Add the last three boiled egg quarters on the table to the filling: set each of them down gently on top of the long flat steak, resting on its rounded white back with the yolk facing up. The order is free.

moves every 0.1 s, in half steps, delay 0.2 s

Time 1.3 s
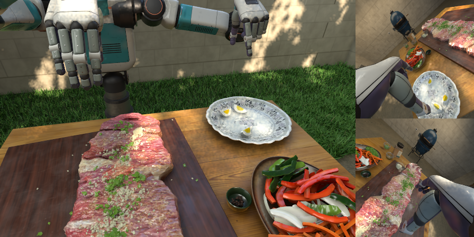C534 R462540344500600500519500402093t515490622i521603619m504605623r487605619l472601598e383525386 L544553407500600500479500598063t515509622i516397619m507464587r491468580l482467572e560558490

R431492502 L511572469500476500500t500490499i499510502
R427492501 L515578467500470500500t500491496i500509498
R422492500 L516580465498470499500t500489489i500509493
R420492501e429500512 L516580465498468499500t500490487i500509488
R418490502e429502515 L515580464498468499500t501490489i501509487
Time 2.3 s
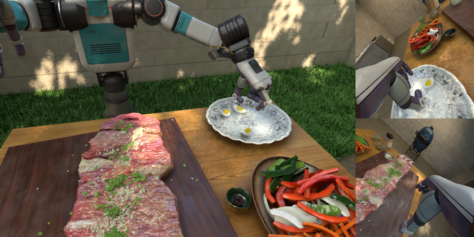C534 R422536344500600500519500402093t515490622i521603619m504605623r487605619l472601598e348528391 L552595389500600501434499575022t517481606i516424605m507464587r491469578l481467571e554577482

R484498502 L502516494
Lt500501500
L499498502
hold
hold
L498522499
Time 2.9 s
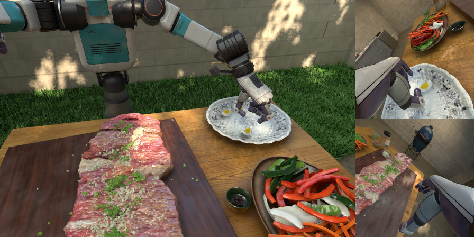C534 R417536344500600500519500402093t515490622i521603619m504605623r487605619l472601598e345529393 L553600387500600500430500571020t516479605i517425605m506464587r491468578l482468570e552580481

L496546495
L496552495
L498546499
L499532502
L499520502
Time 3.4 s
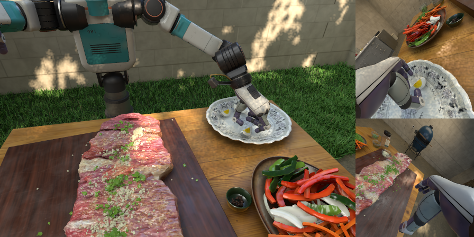C534 R417536344500600500519500402093t515490622i521603619m504605623r487605619l472601598e345529393 L553610386500600500430500571020t516479605i517425605m506464587r491468578l482468570e550584483

L500508500
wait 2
Lt500497499i500503501
Lt501494499i501506501
Lt501491499i501509500
Lt501490499i502511499
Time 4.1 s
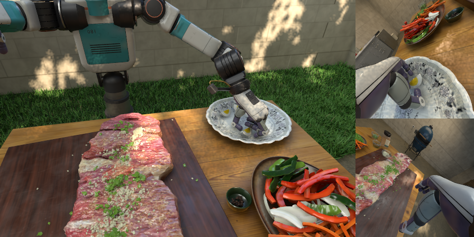C534 R417536344500600500519500402093t515490622i521603619m504605623r487605619l472601598e345529393 L553613386500600500430500571018t516478605i517426605m506464587r491468578l482468570e550585483

Lt500492500i501510499
R500498500 Lt500498500i499500500
Lt500503499i500502499m501500499r500501499l501500499
Lt500502499i501504498m501502496r500501496l501501496
Li501504498
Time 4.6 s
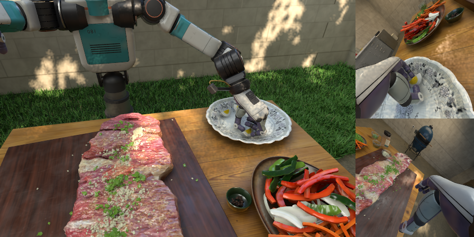C534 R417536344500600500519500402093t515490622i521603619m504605623r487605619l472601598e345529393 L553612386500600500430500571006t517470604i518434605m506464587r491468578l482468570e550585483

Lt501497499i501505499m500502496r500501496l502501496
Lt501496499m500502496r500501496l502500496
Lm500502496r500501496l501500496
Lt500498499m500501496r500501496l501500497
L500498500m500501496r500501496l500500497
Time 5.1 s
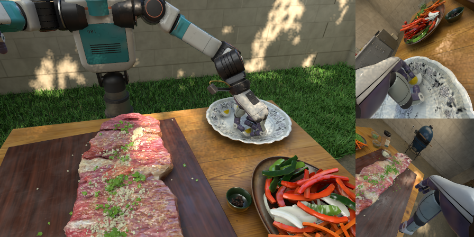C534 R417536344500600500519500402093t515490622i521603619m504605623r487605619l472601598e345529393 L553613386500600500430500571005t518471603i518436605m507467581r492470573l483469564e550585483

L500490500m500500497r500501496
L500476500
L500458500t500496499i500505498m500500498r500500497
L497436498500506500500
L492418494500512500500i501505498m500500497r500500497l501500499
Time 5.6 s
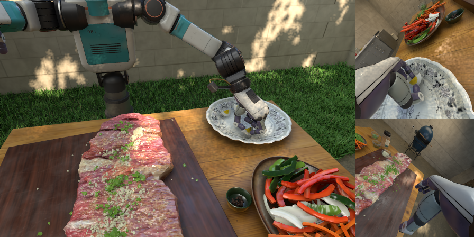C534 R417536344500600500519500402093t515490622i521603619m504605623r487605619l472601598e345529393 L553609386500600500430500571003t518470603i519437605m507468576r492471568l483469560e551583482

L476416481500518500500
L454426461500522500500
L437446447500524500500
L426468438500526500500
L421486434500526500500
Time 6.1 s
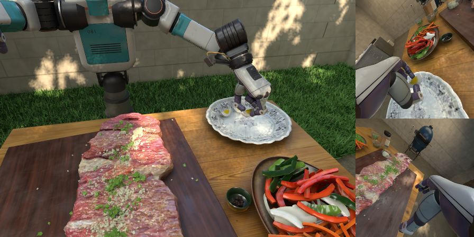C534 R417536344500600500519500402093t515490622i521603619m504605623r487605619l472601598e345529393 L545589379500600500442500581002t518469604i518437605m507468573r492471566l483469558e550579468

L420494433500526500500
L420498433499528502500m500500499r500499498l501500500
L421500434499528502500
L421500434499528502500
L420498433497528501500
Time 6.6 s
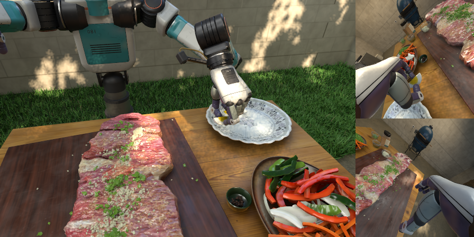C534 R417536344500600500519500402093t515490622i521603619m504605623r487605619l472601598e345529393 L523586361500600501465499594002t518469604i518437605m507468572r492471565l483469558e540581447

L420498433498528499500
L421498434498528499500
L421500434499528502500
L420502433499526502500
L421506434497524501500
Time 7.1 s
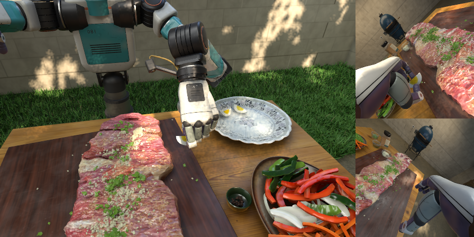C534 R417536344500600500519500402093t515490622i521603619m504605623r487605619l472601598e345529393 L501586342501600501492500600002t518469604i518437605m507468572r493471565l483469558e526578430

L423514435497522501500
L433520442499518502500
L445520453500514500500
L464516471498508499500
L485508490497504501500
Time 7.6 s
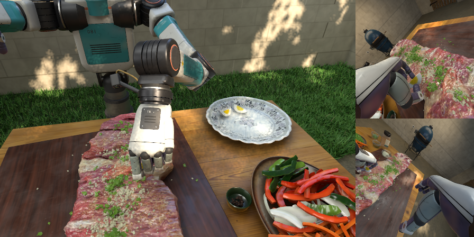C534 R417536344500600500519500402093t515490622i521603619m504605623r487605619l472601598e345529393 L480589324500600501513499599002t518469604i518437605m507468572r493471565l483469558e510573417

hold
hold
hold
L491510492
L481522482
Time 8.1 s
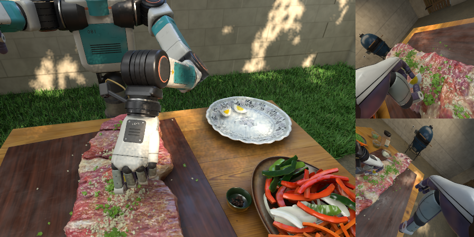C534 R417536344500600500519500402093t515490622i521603619m504605623r487605619l472601598e345529393 L477591322500600500516500599002t518469604i518437605m507468572r493471565l483469558e508574417

L480528484497498501500
L485528490
L493524495
L498518499
L499514502
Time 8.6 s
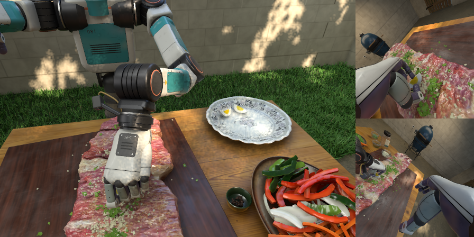C534 R417536344500600500519500402093t515490622i521603619m504605623r487605619l472601598e345529393 L473598318500600499515501599002t518469604i518437605m507468572r493471565l483469558e504576416

L499510502
Lt500496498i501507497r499500498
hold
hold
Lt500497498i501506497r500500499
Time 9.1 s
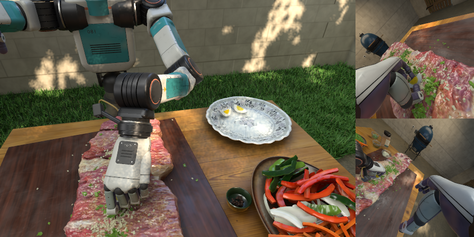C534 R417536344500600500519500402093t515490622i521603619m504605623r487605619l472601598e345529393 L473600318500600499515501599002t518469604i518437605m507468572r492471565l483469558e504577416

Lt499500500i500501499m500499503r500500503l500500505
Lt498505501i499494500m500498511r499498510l500501508
Lt498508500i499491501m500498508r499499507l499499511
Li499491501
Lt500506499i499495500m499499503r500499503
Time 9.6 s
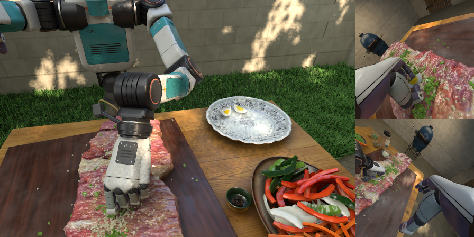C534 R417536344500600500519500402093t515490622i521603619m504605623r487605619l472601598e345529393 L473600318500600499515501599009t517473604i518432605m507466580r492470573l482470565e504577416

Lt501504500i500499500m499498506r500499503
Lr500499503l501499502
L500494500
L500476500
L504454505500500500500
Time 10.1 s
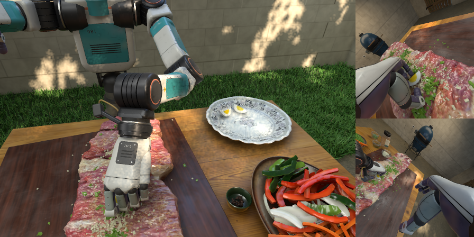C534 R417536344500600500519500402093t515490622i521603619m504605623r487605619l472601598e345529393 L473600318500600499515501599017t517478604i517427606m506464586r492469578l482468570e504577416

L510434517500496500500t500499500
L527436535503492499500e534482506
L546458560504486501500e555500526
L560482579506482499500t500499500
L564494587506482499500m500500501l500500501
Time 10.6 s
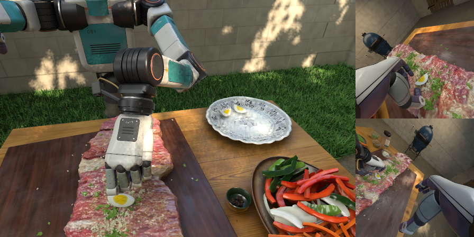C534 R417536344500600500519500402093t515490622i521603619m504605623r487605619l472601598e345529393 L477587324500600500511500599017t517478605i517428606m506464586r492468578l482468570e512573418

L565500590507480500500
L566502588507478500500
L566500588509476501500
L566500588509476501500
L566500588509478501500
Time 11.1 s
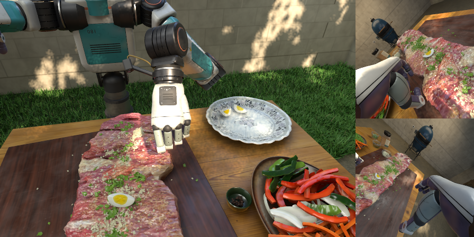C534 R417536344500600500519500402093t515490622i521603619m504605623r487605619l472601598e345529393 L496586351499600505488495599016t517477605i517428606m506464587r492468578l482468571e528580433

L566500588509476501500e559498567
L566500588506476502500e572472578
L566500588508476503500e577456589
L567500589508476503500e573444596
L567504589508476503500e561448599
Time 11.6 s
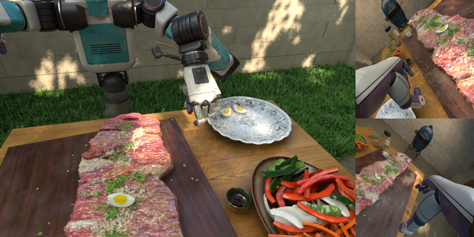C534 R417536344500600500519500402093t515490622i521603619m504605623r487605619l472601598e345529393 L513586373497599509469490594016t517477605i517428606m506464587r492468578l482468571e546576454

L566510588508478503500e547456602
L564516587507478505500
L563524584505480503500
L558534578506482502500
L550540568506484502500
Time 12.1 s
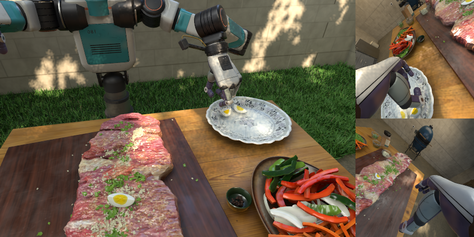C534 R417536344500600500519500402093t515490622i521603619m504605623r487605619l472601598e345529393 L531589397491599514449483584016t517477605i517428606m506464587r492468578l482468571e560561485

L540544554503486502500
L531540543502490501500
L518522524502494501500
hold
R500500500
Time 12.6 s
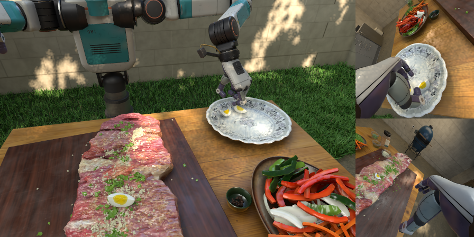C534 R417536344500600500519500402093t515490622i521603619m504605623r487605619l472601598e345529393 L542600413488598516439480577016t517477605i517428606m506464587r492468578l482468571e560531501

hold
hold
L498504499
L494520498500492500500
L491534496500486500500
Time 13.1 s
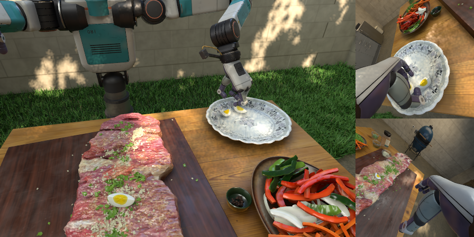C534 R417536344500600500520500402093t515490622i521603619m504605623r487605619l472601598e345529393 L542600413487598516439479576016t517477605i517428606m506464587r492468578l482468571e561532501

L493540495500490500500
L497538498500494500500
R501498503 L499528502
L502516501
L507508493495500494500
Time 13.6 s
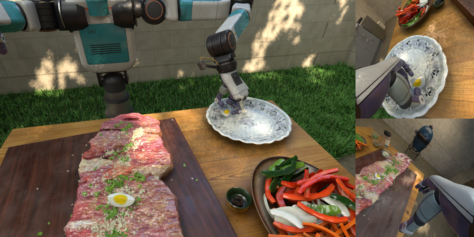C534 R417536344500600500519500402093t515490622i521603619m504605623r487605619l472601598e345529393 L541609412486598515433479571016t517477605i517428606m506464587r492468578l482468571e561543499

L512506486488500489500
L514504483486502488500
L516502484486502488500
L516504484486500488500
L516506484489500488500
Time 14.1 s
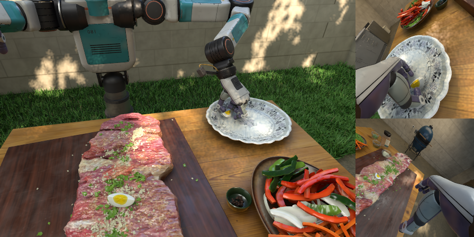C534 R417536344500600500519500402093t515490622i521603619m504605623r487605619l472601598e345529393 L544612409493600507432490573016t517477605i517428606m506464587r492468578l482468571e561544499

L510504490493500493500
hold
L499502502i499499500
hold
Lt500498499i500501500
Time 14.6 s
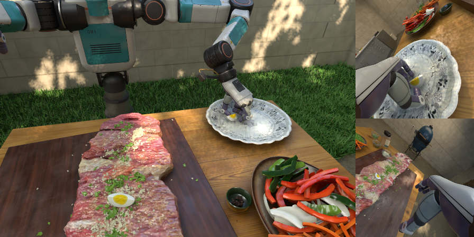C534 R417536344500600500519500402093t515490622i521603619m504605623r487605619l472601598e345529393 L547613406500600500432500573016t517477605i517429605m506464587r492468578l482468571e561545499

L498502499t501495499i501505500
L495502497t501492500i501508500
L495500497t500490500i501510500
Lt500500499i500499500m500500499r500500499l501500500
Lt500499498i500501498m500501497r500501496l501500497
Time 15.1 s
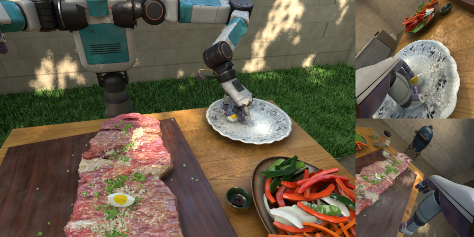C534 R417536344500600500519500402093t515490622i521603619m504605623r487605619l472601598e345529393 L546613405500600500432500573008t518472604i518433605m506464587r492468578l482468571e561547498

Lm500502496l502501496
Lt500497499i500504499m500502496r500501496l502501496
Lt501497500m501502496r500501496l502501496
L500500500m501502496r500501496l501501496
Lt501497500i501504499m500501496r500501496l501500497
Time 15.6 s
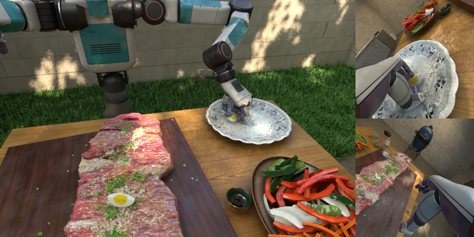C534 R417536344500600500519500402093t515490622i521603619m504605623r487605619l472601598e345529393 L546613405500600500432500573006t517471603i518434604m506466582r492470574l483469566e561547498

Lm500501496r500501496l501500498
Lm500500497r500501496l501499498
hold
L500494500m500500497r500500497l500499499
L500484500
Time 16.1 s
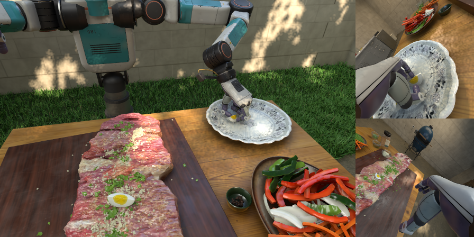C534 R417536344500600500519500402093t515490622i521603619m504605623r487605619l472601598e345529393 L546612405500600500432500573005t517471604i518434604m507468577r492471569l484469561e561547498

L500464500t500495499i500504499r500500497
L497446501m500500498r500500497l501500500
L492426494500498500500t500495498m500500498r500500497l501500499
L483412486500496500500i501504498m500500498
L463422472500496500500r499500497e494594448
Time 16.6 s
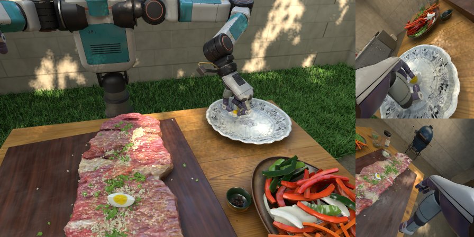C534 R417536344500600500519500402093t515490622i521603619m504605623r487605619l472601598e345529393 L546603405500600500432500573002t518469604i518436604m507468573r492471567l483469559e561543499

L443442456500496500500e485624405
L427464443500496500500e472608374
R498500499 L417480436500496500500e460578364
L412490433500496500500e458540370
L414496434501496498500e462504382
